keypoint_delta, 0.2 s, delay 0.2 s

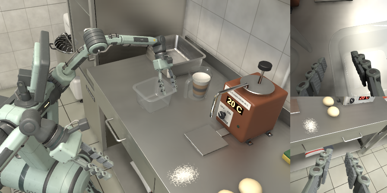R -92 666 507, 71 70 -2, -4 1 -100, 28. L 146 847 1123, 26 82 -51, -81 -10 -58, 54. Camera 918, 2 62 78, 100 -3 0

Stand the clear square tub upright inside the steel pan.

R500500500500500500500500500 L502508499498499499498500498
